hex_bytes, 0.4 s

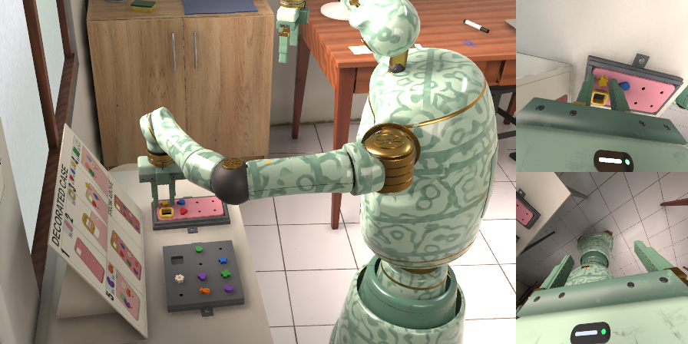R 99 664 1581, 0 100 0, 26 0 97, 110. L -205 947 1288, 0 100 0, 98 0 18, 28. Base. Camera 984, 2 55 83, 100 -3 0

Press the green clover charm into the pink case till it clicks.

8008008008008008000007A782071D7F87FE71EBF6800800800
